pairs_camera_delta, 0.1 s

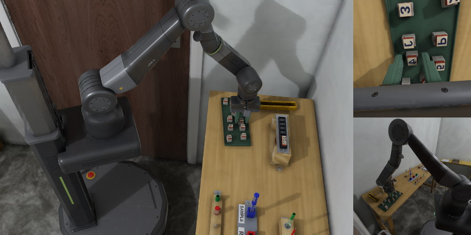R 264 8 1576, 0 62 78, -100 0 1, 31. Base. Camera 1274, -1 -62 -78

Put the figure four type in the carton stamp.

position x=+0 y=+3 z=+4 rotation rx=+0.2 ry=-0.2 rz=+0.2 grip=-31 | base forward=+0 left=+0 turn_left=+0.0
